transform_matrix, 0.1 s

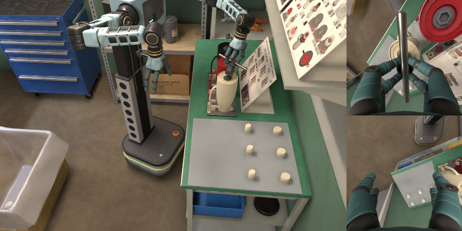R 382 -419 491, 0 0 -100, 0 100 0, 112, tips 19 -66 131, 19 66 131, -19 66 131, -19 -66 131. L 557 39 336, -9 -28 -95, 41 86 -30, 8, tips 21 12 129, 19 -12 130, -19 -11 130, -19 14 130. Base. Camera 922 -1223 1284, -35 59 -72, 88 47 -4
right matrix: -1.000 0.000 -0.002 0.382 0.000 1.000 0.002 -0.419 0.002 0.002 -1.000 0.491; gripper: 0.112; thumb: 0.019 -0.066 0.131; index: 0.019 0.066 0.131; middle: -0.019 0.066 0.131; ring: -0.019 -0.066 0.131
left matrix: -0.907 0.410 -0.092 0.557 0.419 0.863 -0.283 0.039 -0.037 -0.295 -0.955 0.336; gripper: 0.008; thumb: 0.021 0.012 0.129; index: 0.019 -0.012 0.130; middle: -0.019 -0.011 0.130; ring: -0.019 0.014 0.130
base: 0.000 0.000 0.000

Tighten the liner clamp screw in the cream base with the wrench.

right matrix: -1.000 0.000 -0.002 0.382 0.000 1.000 0.001 -0.419 0.002 0.001 -1.000 0.491
left matrix: -0.957 0.274 -0.089 0.559 0.288 0.910 -0.298 0.036 -0.001 -0.311 -0.950 0.336; gripper: 0.000; thumb: 0.018 -0.007 0.119; index: 0.019 0.020 0.109; middle: -0.019 0.020 0.109; ring: -0.019 -0.019 0.110
